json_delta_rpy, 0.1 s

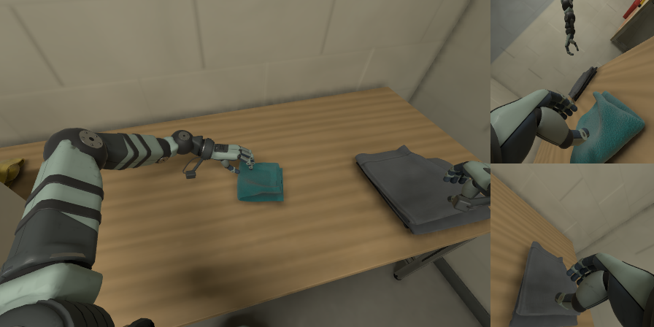R 545 -322 219, 25 -1 -97, 97 1 25, 33, tips 12 16 104, 17 62 105, 3 62 105, -11 63 102. L 573 168 79, 15 -50 -86, -23 82 -52, 35, tips 13 -17 104, 18 -64 105, 3 -66 105, -10 -68 102. Base. Head 17 49. Camera 129 23 638, 63 20 -75, 30 -96 0

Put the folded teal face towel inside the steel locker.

{"left": {"position": {"x": -1.6, "y": 3.6, "z": -4.6}, "rotation": {"roll": -1.5, "pitch": -0.5, "yaw": -0.2}, "grip": 0.53}}
